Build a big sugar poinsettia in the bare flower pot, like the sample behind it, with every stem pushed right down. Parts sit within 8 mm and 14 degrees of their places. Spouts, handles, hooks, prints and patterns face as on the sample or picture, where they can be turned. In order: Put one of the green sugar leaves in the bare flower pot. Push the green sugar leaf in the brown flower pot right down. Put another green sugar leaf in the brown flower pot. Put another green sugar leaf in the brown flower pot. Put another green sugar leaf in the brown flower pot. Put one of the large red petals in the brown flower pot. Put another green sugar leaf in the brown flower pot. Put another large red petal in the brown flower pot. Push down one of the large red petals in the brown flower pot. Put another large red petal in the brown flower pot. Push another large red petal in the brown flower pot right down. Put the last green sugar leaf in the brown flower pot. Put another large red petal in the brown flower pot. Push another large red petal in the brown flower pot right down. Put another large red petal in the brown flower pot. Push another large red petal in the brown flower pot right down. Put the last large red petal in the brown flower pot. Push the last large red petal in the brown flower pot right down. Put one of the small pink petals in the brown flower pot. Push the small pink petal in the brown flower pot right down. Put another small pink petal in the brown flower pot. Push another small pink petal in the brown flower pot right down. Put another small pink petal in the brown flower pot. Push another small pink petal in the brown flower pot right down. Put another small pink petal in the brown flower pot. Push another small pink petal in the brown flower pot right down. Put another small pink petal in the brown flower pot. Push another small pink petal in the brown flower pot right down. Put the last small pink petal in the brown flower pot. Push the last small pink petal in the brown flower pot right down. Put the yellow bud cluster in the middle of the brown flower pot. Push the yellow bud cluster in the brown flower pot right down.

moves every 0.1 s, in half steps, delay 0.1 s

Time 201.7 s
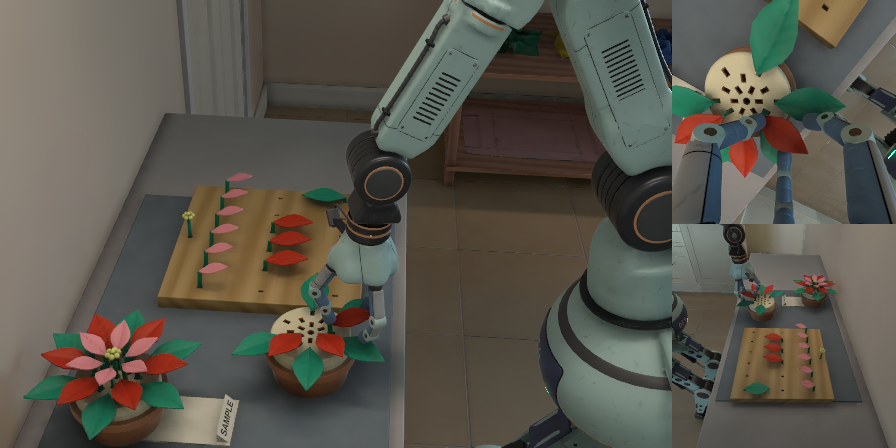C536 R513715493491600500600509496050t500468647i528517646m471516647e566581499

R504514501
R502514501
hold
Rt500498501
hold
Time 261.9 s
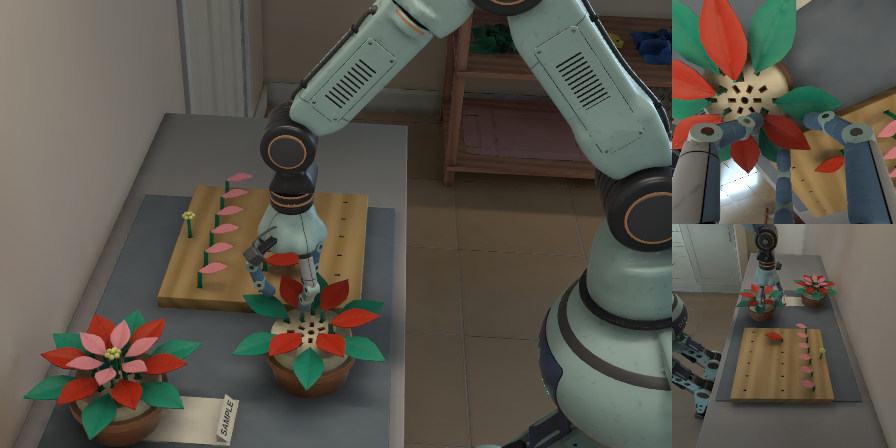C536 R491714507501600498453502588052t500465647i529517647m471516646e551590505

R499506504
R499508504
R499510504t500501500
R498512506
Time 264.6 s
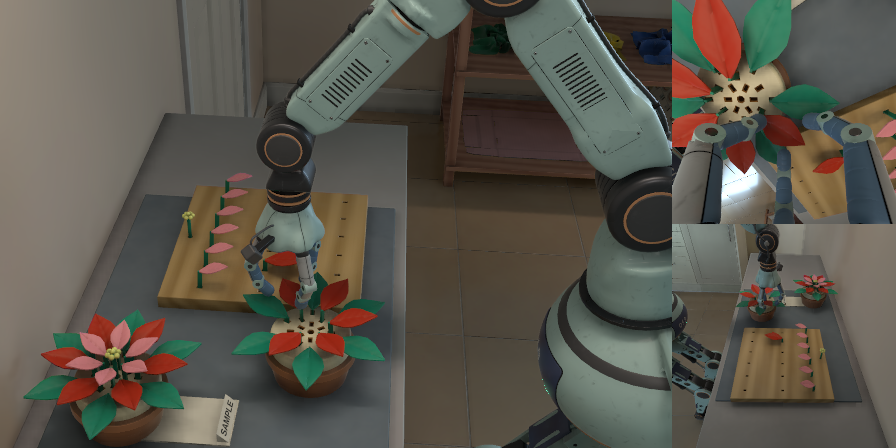C536 R490714508502600497453503588049t500469647i528516646m472516646e550591505

R499476502500504500500
R499464508500512500500t500498500
R496470522498536499500t500497500
R495484537496560499500
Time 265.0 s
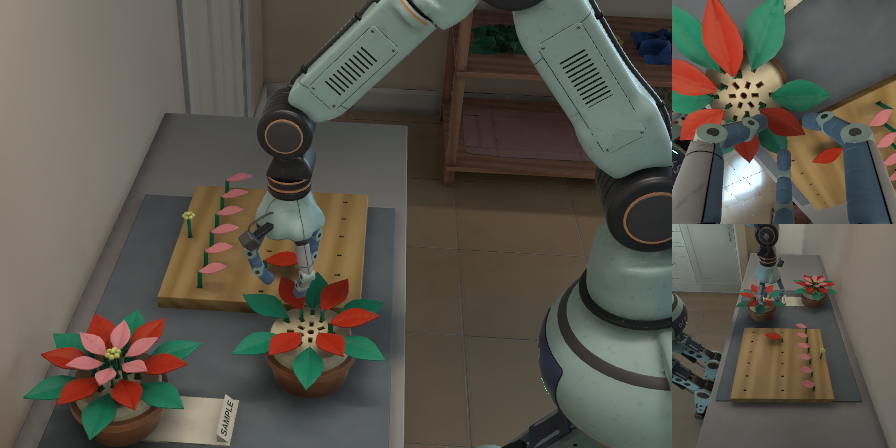C536 R490708509501600498459503591048t500470647i528516646m472516646e553589505

R494496547496574499500
R493502549496578501500
R495502549496578501500
R495504549497580501500
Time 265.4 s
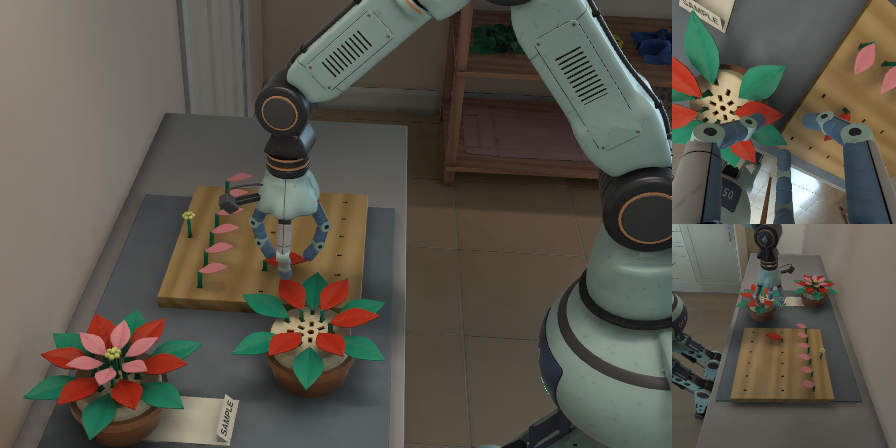C536 R488707519499600494514506599049t500468647i528516646m472516646e553589509

R496510547497578501500
R496514547497578503500
R493520549497580503500
R496526547499580504500
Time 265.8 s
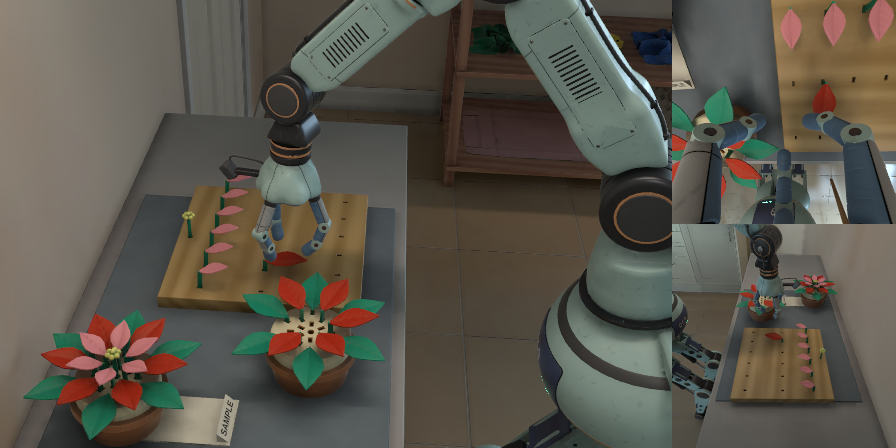C536 R487710529494600493567509574049t500468647i528516646m472516646e552590514

R496530547499578504500
R494528545499576504500
R494526540501570504500
R496524535501558504500
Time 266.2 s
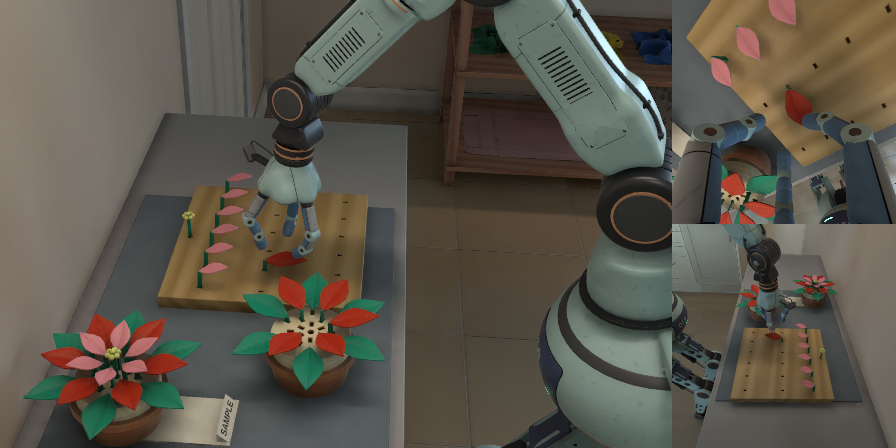C536 R485716540489599497596512524049t500468647i528516646m472516646e550593518

R497522525501542503500
R499518515501528503500
R500510506
R501504503500504500500
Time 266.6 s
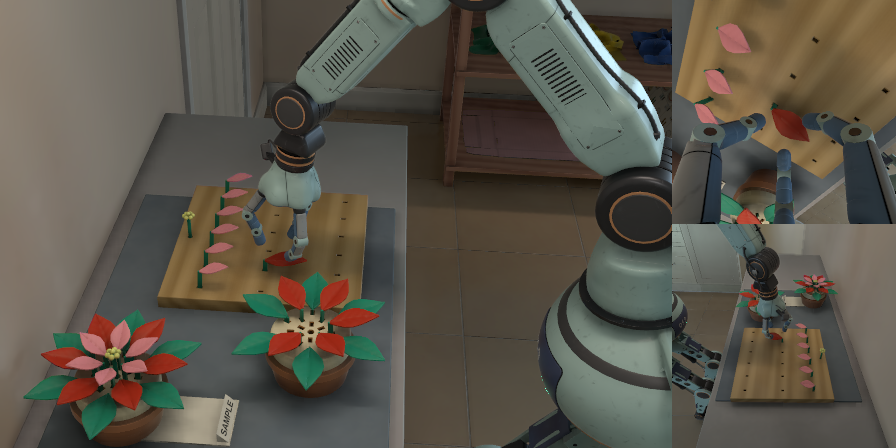C536 R484720544486599501599514496049t500468647i528516646m472516646e548595520

hold
hold
R498508499499506497500
R499518497499510496500
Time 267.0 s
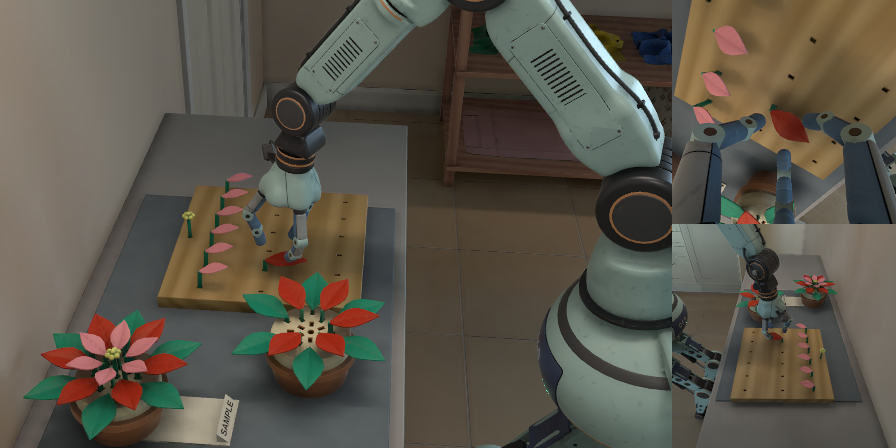C536 R485721545486599501599514495049t500468647i528516646m472516646e547595520

R501526498499508496500
R501526498
R498518499500502500500
R498510499
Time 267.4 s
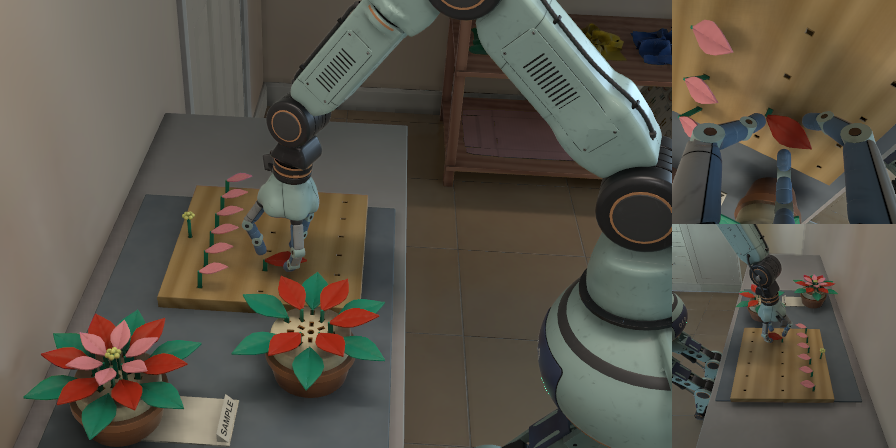C536 R484726544489599501599511489049t500468647i528516646m472516646e544598521

R498506499
hold
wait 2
R497500501
R493500502
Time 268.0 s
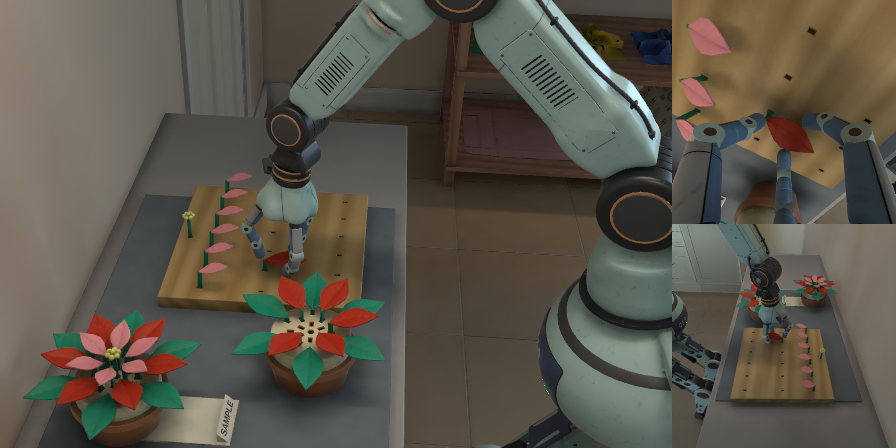C536 R484727544489599501599511489049t500468647i528516646m472516646e543599521

R494502500
R494502500
R496502501
hold
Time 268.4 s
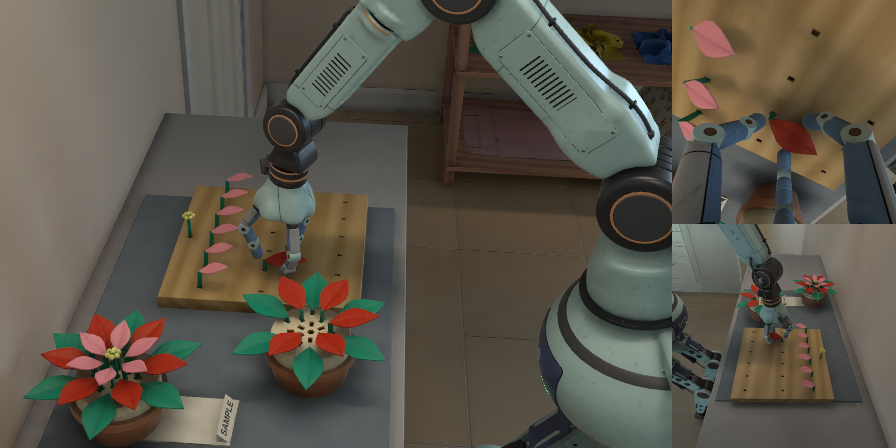C536 R483727544489599501599511489049t500468647i528516646m472516646e543600522

hold
R498500499
hold
R500500500
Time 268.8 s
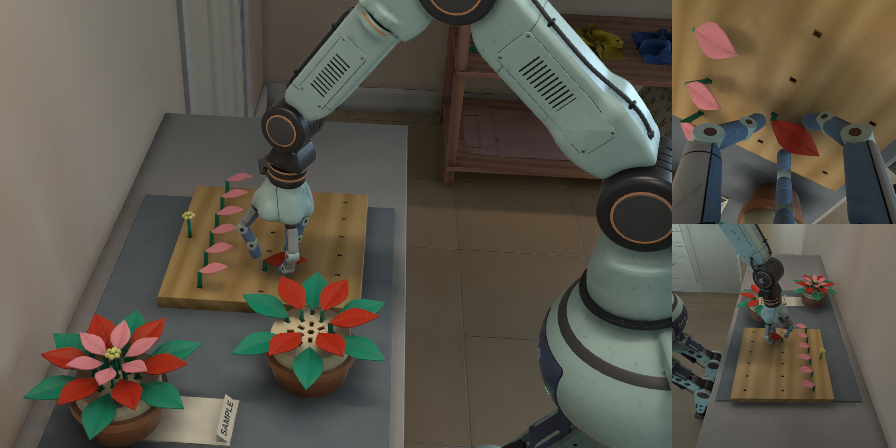C536 R482727544489599501599511489049t500468647i528516646m472516646e542600522

Rt500502501i498499501m502499501
hold
Rt500502501i498499500
Rt500503500i497498499m503498500
Rt500504500i496498499m503498500
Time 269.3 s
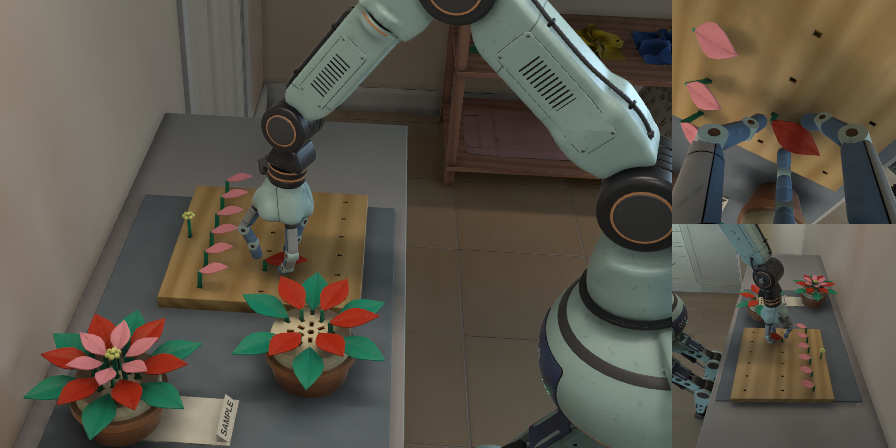C536 R482727544489599501599511489045t500470648i527515647m473516647e542600522

Rt500504500
Rt500504500i497499500m504498499
Rt500504500i497500500
Rt500505499m505499498
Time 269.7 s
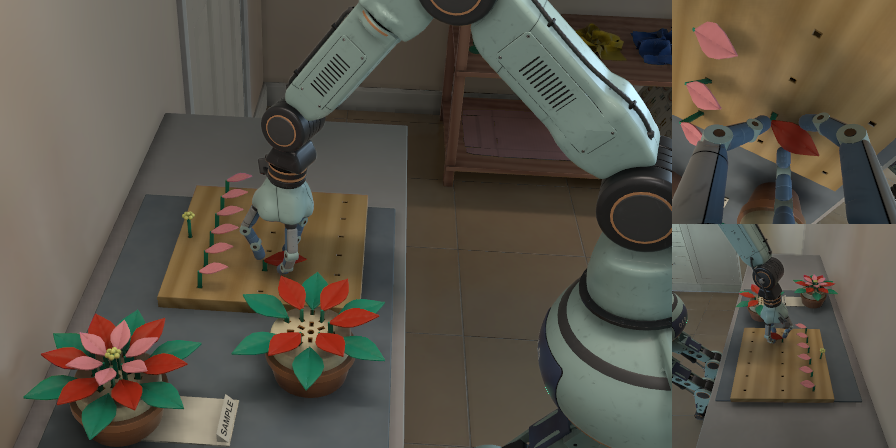C536 R482727544489599501599511489040t500475648i525514647m475514647e542600522

Rt500505499i496500500m505499499
Rt500504499i495500499m505500499
hold
hold
hold
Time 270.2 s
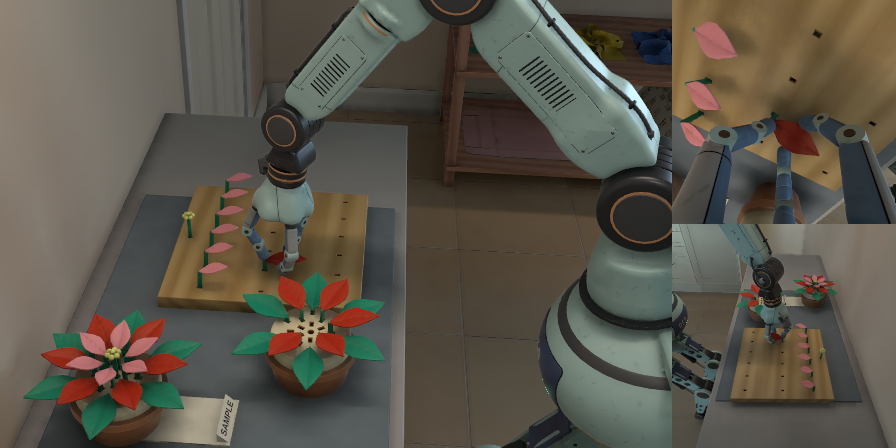C536 R482727544489599501599511489035t500480647i525515647m476514647e542600522

R499496502
R499494502
R500492500
R500492500
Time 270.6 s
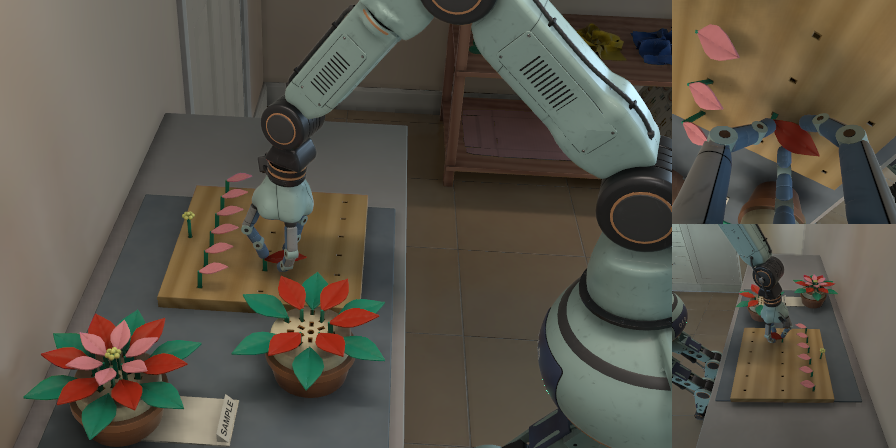C536 R482726545489599501599511489035t500480647i524515647m476514647e543600522

R500490500
R500492500
R500494500
hold
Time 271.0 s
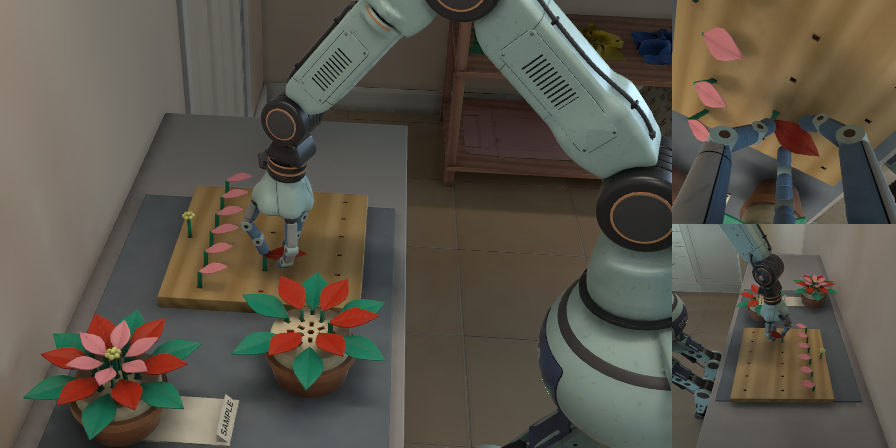C536 R482724545489599501599511489035t500480647i524515647m476514647e543599521

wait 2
R500498500
R500496500
R500492500
R500490500
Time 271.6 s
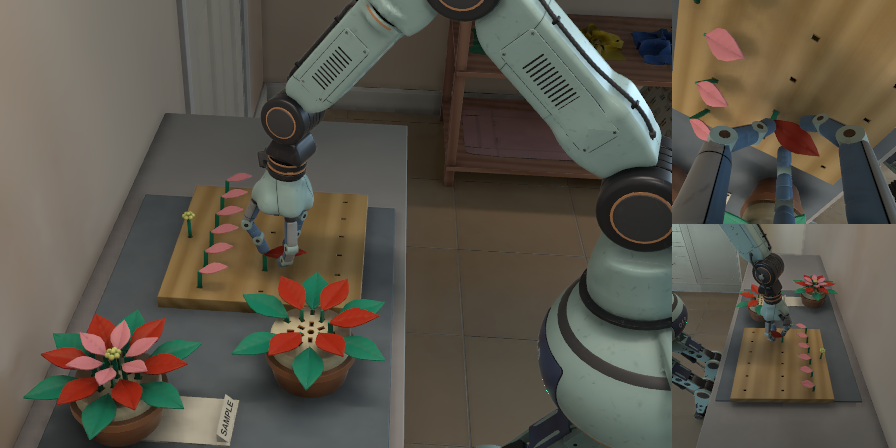C536 R482724545489599501599511489035t500480647i524515647m476514647e544599521

R500486500
R500480500500498500500
R501464498500492500500
R503450492500480500500
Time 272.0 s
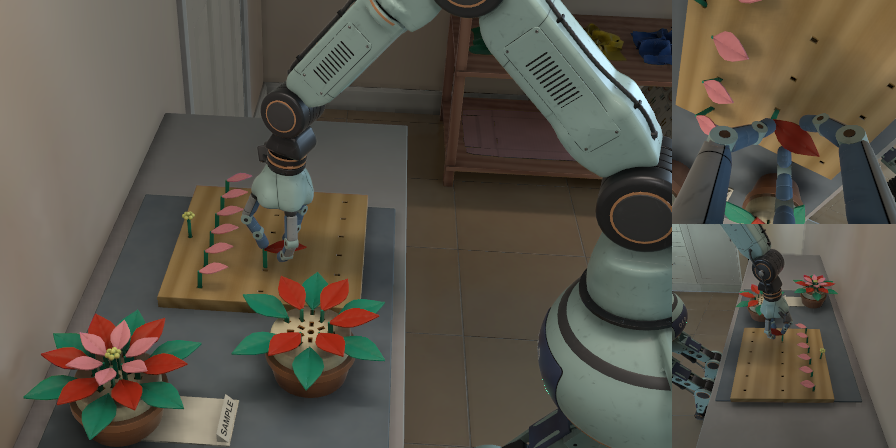C536 R482721545489599501599511490035t500480647i524515647m476514647e545597520

R506448483500454500500
R508456473500430500500
R507462469499420502500
R507464469497418501500
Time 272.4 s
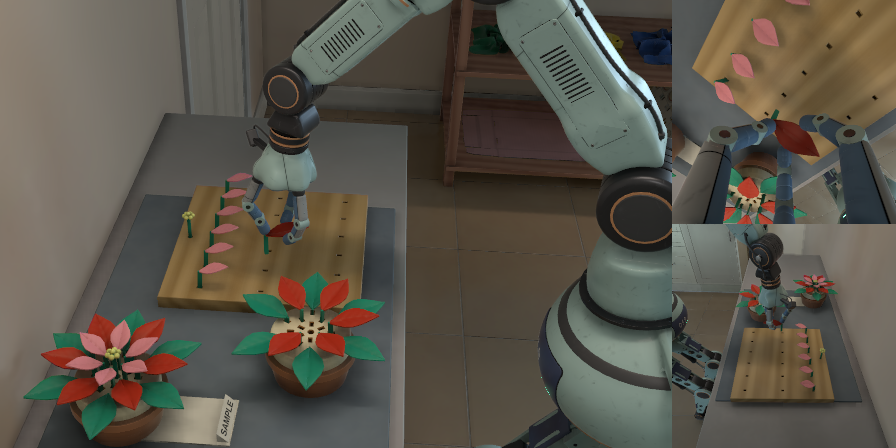C536 R484710541489599497597512522035t500480647i524515647m476514647e551592518

R503462467497416501500
R502462467500416500500
R500462466500416500500
R497464463497416501500
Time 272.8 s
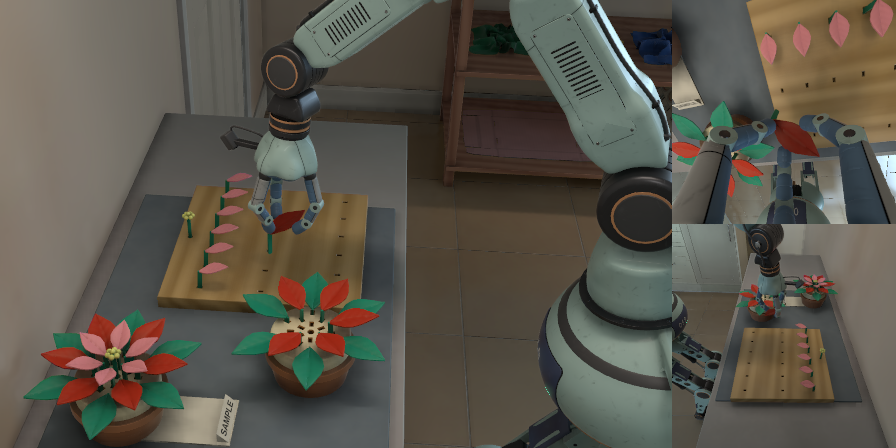C536 R485702534492599490566513574035t500480647i524515647m476514647e555588515

R495466460496416501500
R495472460498416499500
R495484456498416499500
R494494453498416499500
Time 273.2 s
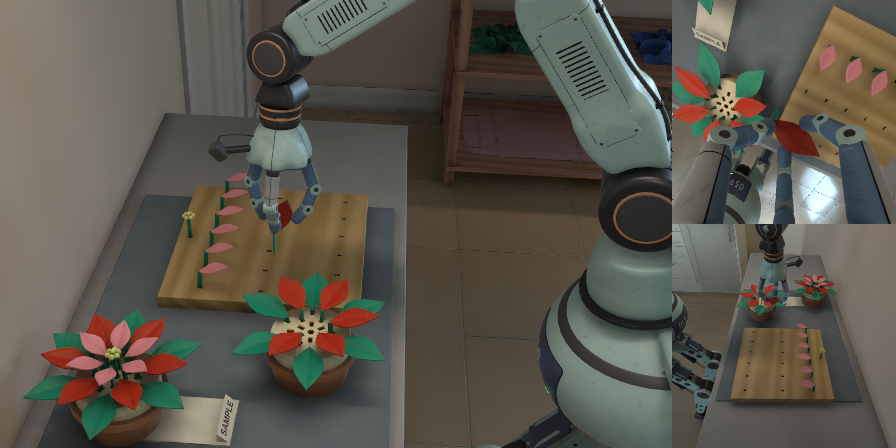C536 R485695525499599486509514599035t500480647i524515647m476514647e556588513

R494498451496416499500
R495500449496416499500
R496504445498414499500
R498506442498416499500
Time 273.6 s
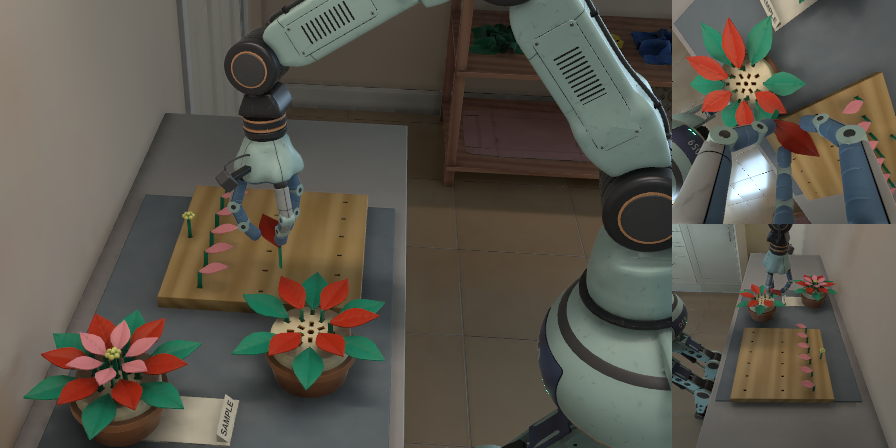C536 R484694515509599487449516584035t500480647i524515647m476514647e552589509

R500512441498416499500
R502518443499418497500
R503530446499426497500
R503538452498438499500
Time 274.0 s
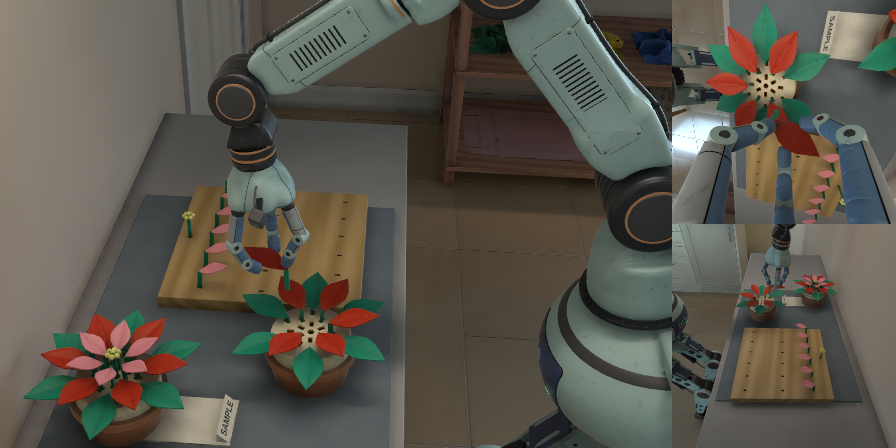C536 R484696502516598494409517538035t500480647i524515647m476514647e549591504

R503540467498458499500
R502534482500474500500
R503520492
hold
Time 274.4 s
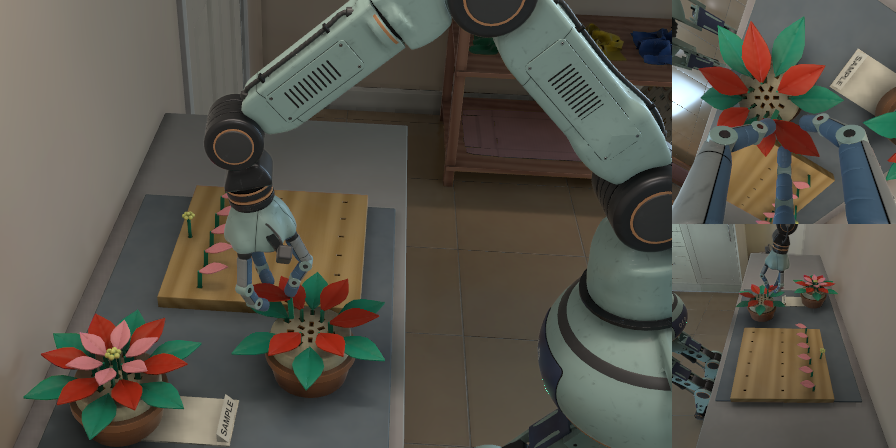C536 R485704495518598499402518504035t500480647i524515647m476514647e545594499

hold
hold
hold
R498512499500498500500
R496522499499498502500
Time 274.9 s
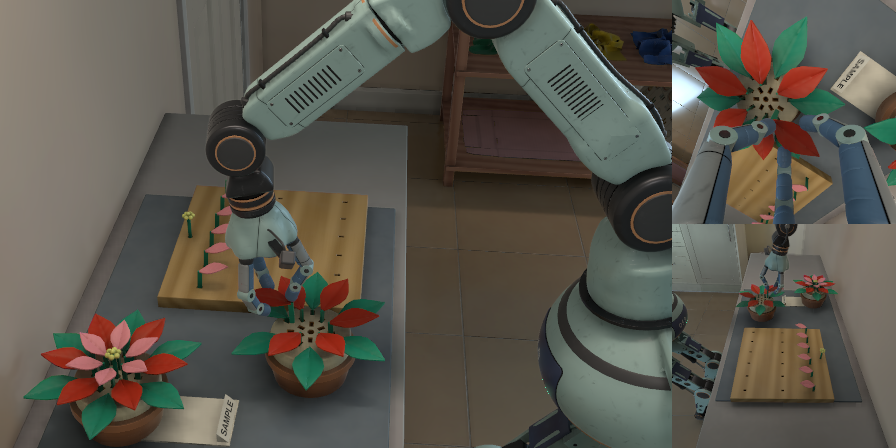C536 R485705495518598500402518503035t500480647i524515647m476514647e545595499

R496520501499498502500
R499510502499498504500
R504506501499496504500
R504504499499496508500
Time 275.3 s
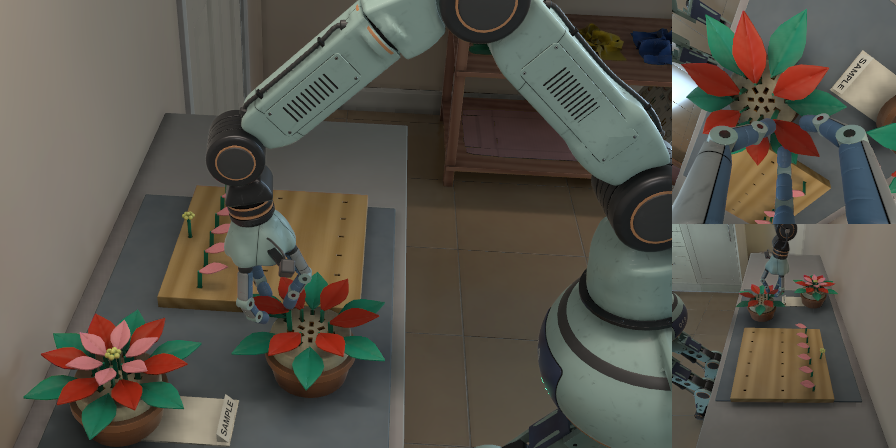C536 R485709495517599499401517501035t500480647i524515647m476514647e544596499

R504502499499496515500
R504500499499496519500
R504500499500496513500
hold
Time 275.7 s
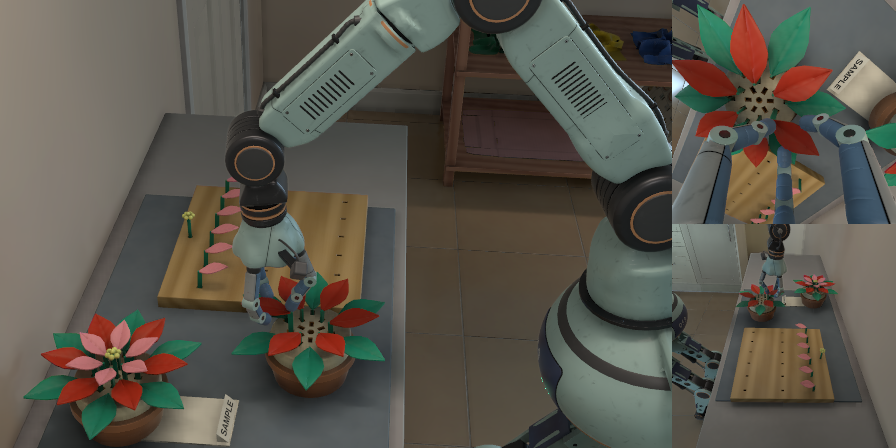C536 R485710495507600499400507498035t500481647i524515647m476514647e548592500

hold
hold
hold
R502502501502500507500
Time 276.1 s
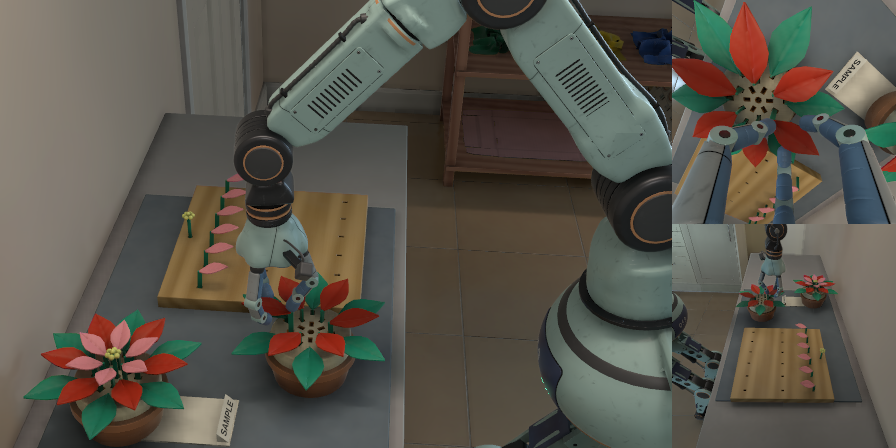C536 R486710495505600499400505497035t500481647i524515647m476514647e548592499

R503504499502500513500
R504504499503500516500i498498499m501499500
R504508499503502516500t500500501i497497499m502498500
R504508499502502513500i497496499m502497500
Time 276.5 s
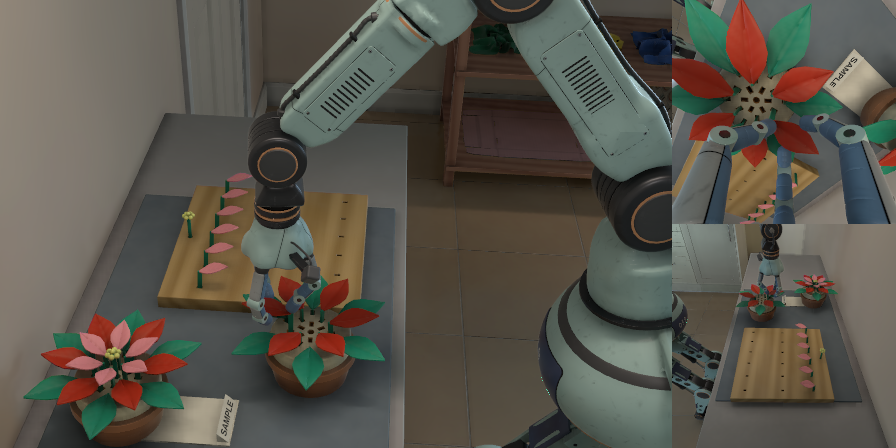C536 R486710495498600500400498497034t500481646i524515647m476514647e551590499

R504508499499500508500m503497499
R502508501m504498499
R499506502501500503500i496498499m504499499
hold
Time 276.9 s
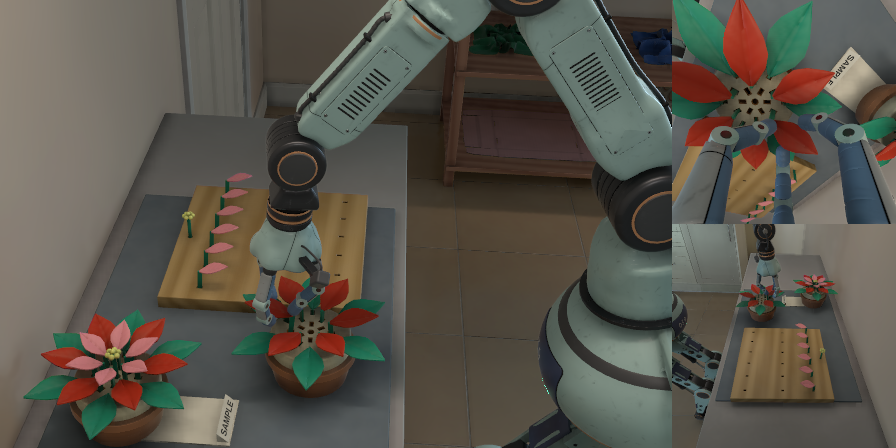C536 R487711494491600500400491498033t500481647i524513647m476512647e554588499

hold
R499508502i498501499m501501499
R497510501i497502499m502502499
R497512501498500499500i496502499m503502499
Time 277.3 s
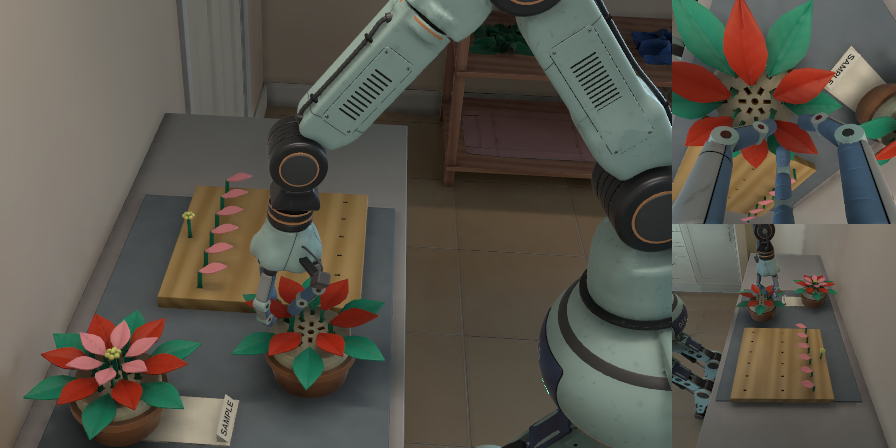C536 R487711494491600501400491498033t500482647i524513647m476513647e554588499

R497514501m504502499
R497512501500500500500i495500499m504500499
Ri494498498m505499498
hold
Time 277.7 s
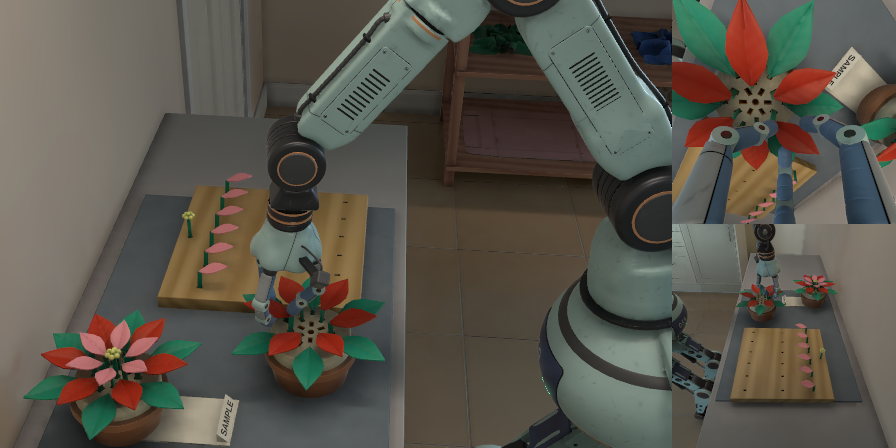C536 R487711495492600500400492497033t500483646i524515647m476515647e553588499

hold
R496512501501500496500
R494512500501500492500
R494514500
R497514501499500502500
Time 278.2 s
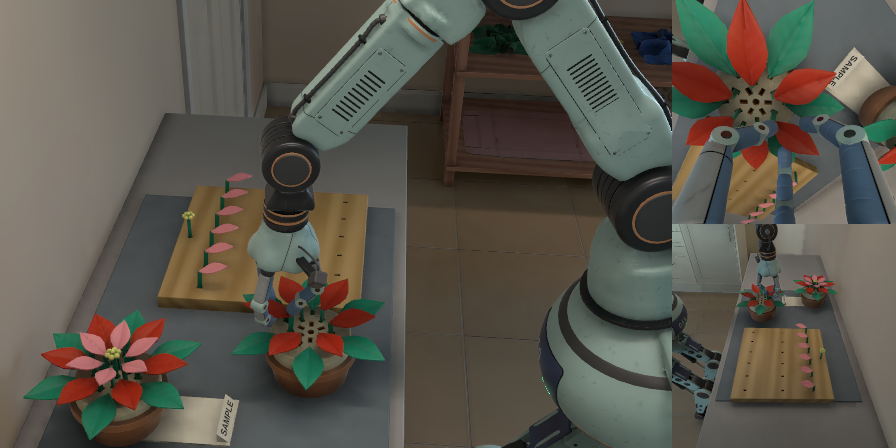C536 R486711494495600500400495497032t500483646i523515647m477515646e552589499

R502514501501500509500
R504514501502500513500
R502514501i499498500m501496501
R500514500
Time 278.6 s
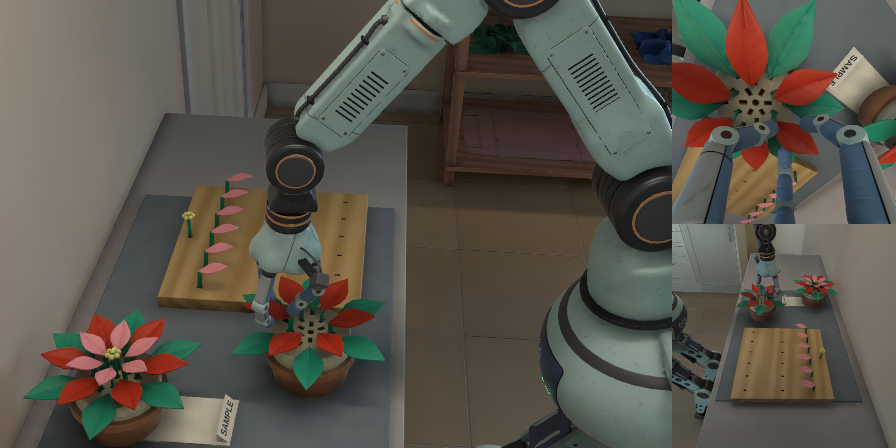C536 R487711495491600501400491497033t500483645i524515647m476515646e553588499

Rt500499501
Rt500498501m502499500
hold
Rt500497502i498498500
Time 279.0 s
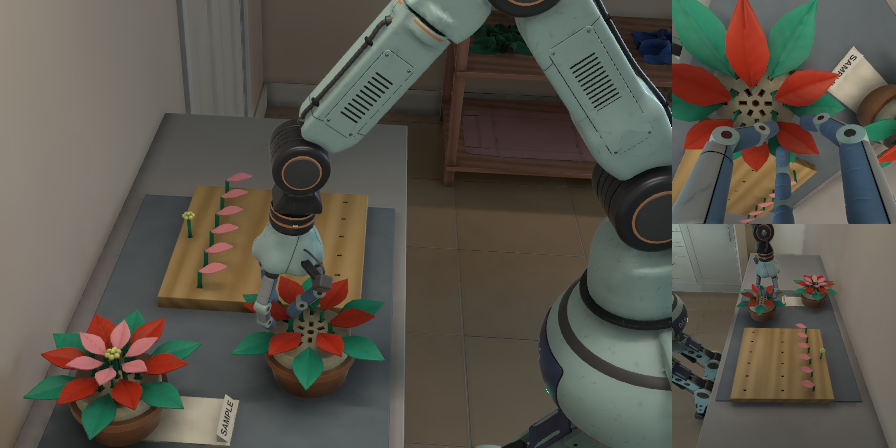C536 R487712495490599501401490497033t500484645i525515647m475513648e553588499

hold
R494512500499500496500
R492512499499500491500
R494514500
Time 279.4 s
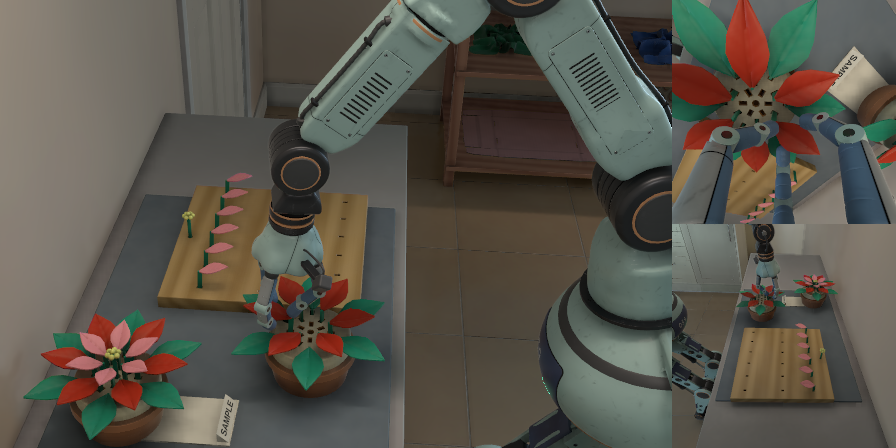C536 R487712494491600500400491497033t500484645i525514648m475513648e553589499

hold
R502514501500502506500
R504514501500502513500t500497502i499499500m501498500
R504514501m501498500
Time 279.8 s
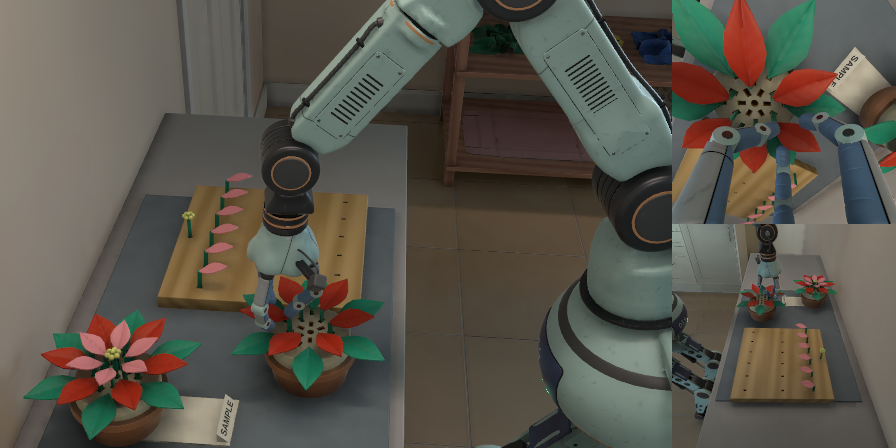C536 R486712494493600500400493497031t500486644i525513648m476513648e552589499

R500516500501500503500t500494503i500499500
R496516501500500494500t500494503i499498500
R494516500500500489500t500494503
R494518500t500496502
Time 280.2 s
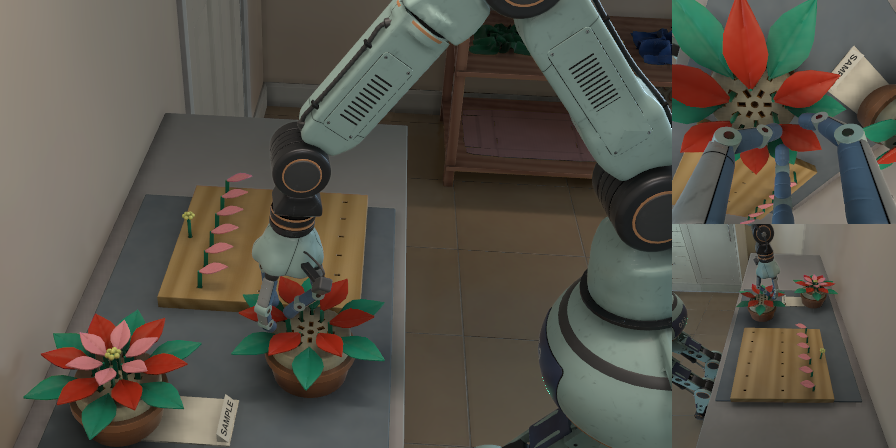C536 R487713494491600500400491498028t500489643i526513648m476511648e552589499

hold
R502514501500500506500t500495503m501499500
R506514502500500511500i500499500m501498501
Rm501498500
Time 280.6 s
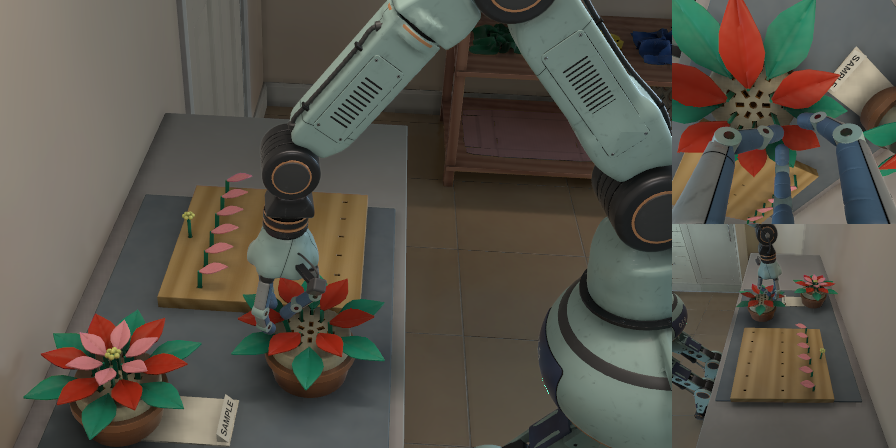C536 R486714494492600500400492497026t500491641i525511648m476511648e551590499

R500512500t500496503
hold
hold
hold
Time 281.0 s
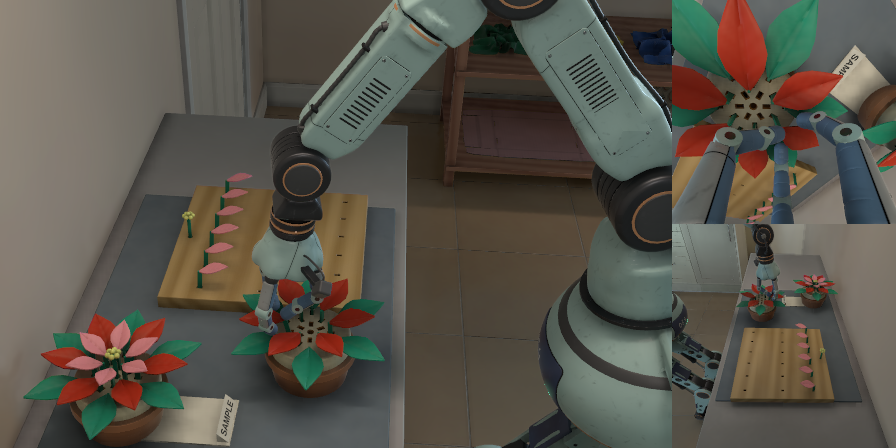C536 R487714494489599500401489497024t500493640i525511648m477509648e552589499

hold
hold
R500496500t500470507i503506498m495507498
R500486500t500465507i504506498m493508498
